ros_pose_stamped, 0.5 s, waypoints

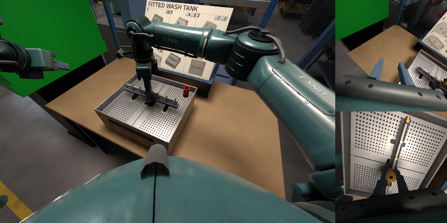R 524 46 200, 0 0 -100, 100 -3 0, 26. L 514 337 309, 78 2 -63, 1 -100 -1, 40. Base. Head -4 50. Camera 106 -5 531, 64 -5 -77, -7 -100 0
right_pose: {position: {x: 0.5241, y: 0.0464, z: 0.2002}, orientation: {x: 0.717, y: 0.697, z: -0.001, w: 0.001}}
right_gripper: {position: 0.0258}
left_pose: {position: {x: 0.5142, y: 0.3371, z: 0.3086}, orientation: {x: -0.903, y: -0.004, z: -0.429, w: 0.008}}
left_gripper: {position: 0.0396}
base: {forward: 0.0000, left: 0.0000, turn_left: 0.000}
head: {pan: -0.071, tilt: 0.871}

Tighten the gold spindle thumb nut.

right_pose: {position: {x: 0.5241, y: 0.0454, z: 0.2001}, orientation: {x: 0.975, y: 0.221, z: -0.002, w: 0.000}}
right_gripper: {position: 0.0160}
left_pose: {position: {x: 0.5140, y: 0.3368, z: 0.3088}, orientation: {x: -0.903, y: -0.004, z: -0.429, w: 0.008}}
base: {forward: 0.0001, left: 0.0002, turn_left: 0.000}
head: {pan: -0.072, tilt: 0.869}
